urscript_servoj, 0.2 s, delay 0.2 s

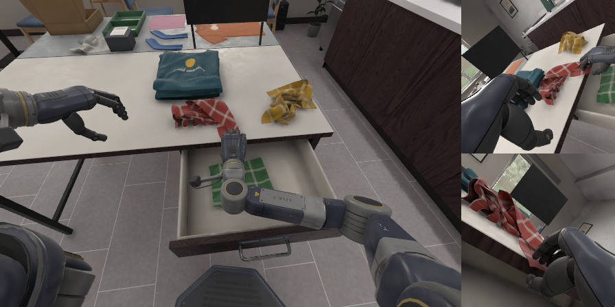R joints 14 46 -96 94 -36 -77 89, 537 53 800, 70 7 -71, 71 7 70, 26, tips 15 27 124, 21 68 125, 4 67 125, -13 66 122, -28 68 109. L joints 87 61 -46 113 94 -85 -18, 415 318 982, 29 -19 -94, -79 51 -34, 52, tips 15 -13 124, 21 -80 125, 4 -81 125, -13 -81 122, -28 -83 110. Torso joints 448. Base. Head 5 52. Camera 108 8 1302, 61 5 -79, 9 -100 0
servoj([0.2523, 0.8006, -1.6682, 1.6363, -0.6356, -1.3373, 1.5605]) # right
rq_move(186) # right
set_thumb([0.015, 0.027, 0.124]) # right
set_index([0.021, 0.068, 0.125]) # right
set_middle([0.004, 0.067, 0.125]) # right
set_ring([-0.013, 0.066, 0.122]) # right
set_little([-0.028, 0.068, 0.109]) # right
servoj([1.5121, 1.0652, -0.8062, 1.9694, 1.6448, -1.4792, -0.3113]) # left
rq_move(117) # left
set_thumb([0.015, -0.013, 0.124]) # left
set_index([0.021, -0.080, 0.125]) # left
set_middle([0.004, -0.081, 0.125]) # left
set_ring([-0.013, -0.081, 0.122]) # left
set_little([-0.028, -0.083, 0.110]) # left
set_torso([0.448])
set_base([0.000, 0.000, 0.0000])
set_head([0.0873, 0.9066])

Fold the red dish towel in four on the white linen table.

servoj([0.2429, 0.8168, -1.6420, 1.6451, -0.6127, -1.3376, 1.5371]) # right
rq_move(219) # right
set_thumb([0.015, 0.033, 0.124]) # right
set_index([0.021, 0.060, 0.125]) # right
set_middle([0.004, 0.060, 0.125]) # right
set_ring([-0.013, 0.060, 0.122]) # right
set_little([-0.027, 0.063, 0.109]) # right
rq_move(116) # left
set_index([0.021, -0.081, 0.125]) # left
set_base([0.000, 0.000, -0.0001])
